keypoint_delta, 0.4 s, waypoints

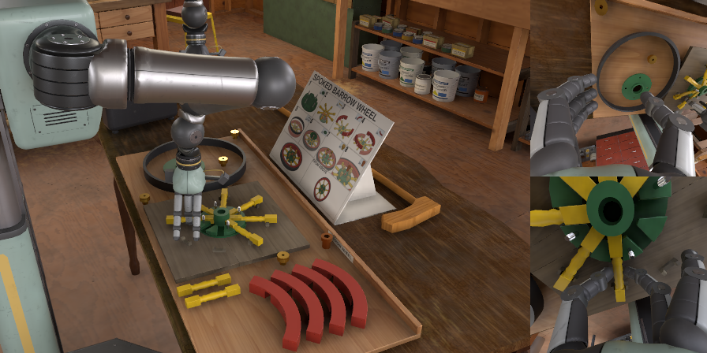R -190 781 1169, -4 100 -1, 1 -1 -100, 11, tips 0 -16 145, 23 90 139, 0 13 146, -23 96 135. L -206 630 1629, 3 97 -24, 44 -23 -87, 64, tips 0 42 145, 23 -39 147, 0 -39 147, -23 -39 147. Base. Camera 1587, 0 49 87, 100 0 0

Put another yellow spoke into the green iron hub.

R501496500499501504499501495t500499500i500500499m500501500r500500500 L500500500503499496499501504t500500500i500500500m500500500r500500500 B500500500
